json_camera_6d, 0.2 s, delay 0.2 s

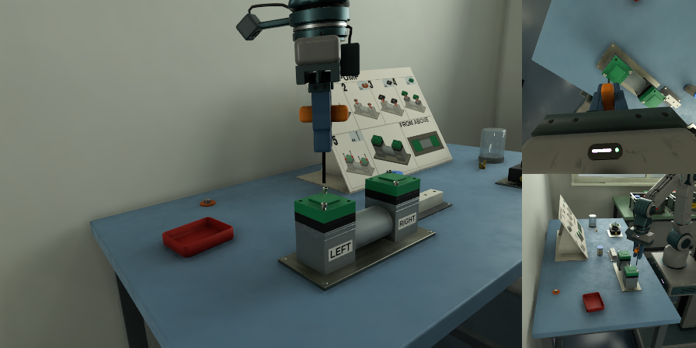R 79 -43 464, 8 96 27, 22 -28 93, 15. Base. Camera 275, -6 -96 -26
{"arm": {"position": [0.079, -0.043, 0.464], "rotation": [-0.972, 0.011, 0.236, 0.223, -0.280, 0.934], "gripper": 0.015}, "base": [0.000, 0.000, 0.000]}

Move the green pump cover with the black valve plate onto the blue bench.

{"arm": {"position": [0.077, -0.039, 0.453], "rotation": [-0.940, -0.026, 0.341, 0.335, -0.274, 0.902], "gripper": 0.000}, "base": [0.000, 0.000, 0.000]}
